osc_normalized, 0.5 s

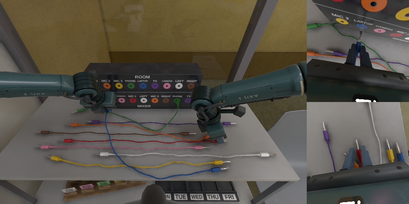R 434 -239 830, 0 -49 -87, -100 1 0, 19. L 553 190 862, 48 -1 -88, -1 -100 1, 13. Base. Head 0 41. Camera 113 0 1283, 75 0 -66, 0 -100 0

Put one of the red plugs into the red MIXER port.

[0.004, 0.000, -0.074, 0.000, 0.000, 0.000, 0.66, 0.057, 0.007, 0.007, 0.000, 0.000, 0.000, 1.00, 0.000, 0.000, 0.000, 0.000, 0.000]
